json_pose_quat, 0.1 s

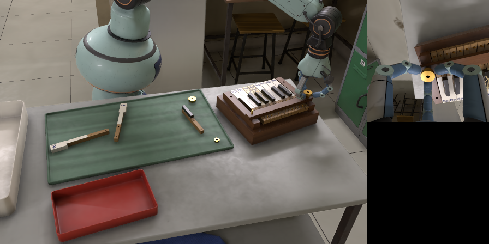R 562 -336 90, 0 0 -100, -96 28 0, 31, tips 0 -24 133, 20 12 132, -20 11 133. Base. Camera 192 -1398 818, -2 78 -63, 100 4 1
{"arm": {"position": [0.562, -0.336, 0.090], "rotation": [0.002, 0.602, -0.798, 0.000], "gripper": 0.031, "thumb": [0.000, -0.024, 0.133], "index": [0.020, 0.012, 0.132], "middle": [-0.020, 0.011, 0.133]}, "base": [0.000, 0.000, 0.000]}

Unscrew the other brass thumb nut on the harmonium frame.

{"arm": {"rotation": [0.002, 0.566, -0.824, 0.000]}}
